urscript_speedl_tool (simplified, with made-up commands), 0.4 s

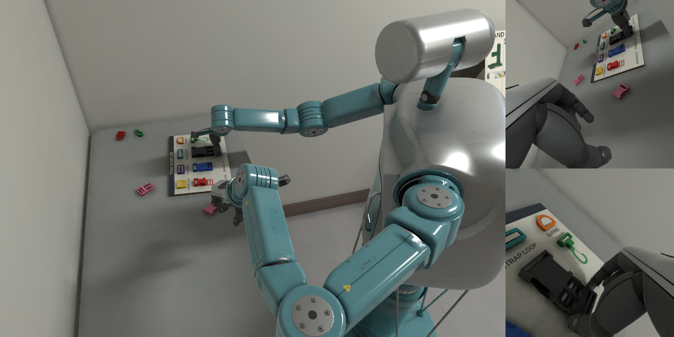R -110 828 1009, -1 100 0, -17 0 99, 26, tips 15 19 124, 15 74 125, 6 45 62. L -44 699 598, 0 100 0, 70 0 -71, 25, tips 15 -19 124, 15 -75 126, 7 -43 74. Base. Camera 852, 1 67 74, 100 -2 0

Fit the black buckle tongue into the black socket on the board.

right: speedl(in_tool([0.046, -0.003, 0.002, 0.00, 0.00, 0.00]), a=5)
right: rq_move(227)
right: set_thumb([0.000, 0.000, 0.000])
right: set_index([0.000, 0.000, 0.000])
right: set_middle([0.000, 0.000, 0.000])
left: speedl(in_tool([0.000, 0.000, 0.000, 0.00, 0.00, 0.00]), a=5)
left: rq_move(188)
left: set_thumb([0.000, 0.000, 0.000])
left: set_index([0.000, 0.000, 0.000])
left: set_middle([0.000, 0.000, 0.000])
set_base([0.000, 0.000, 0.000])
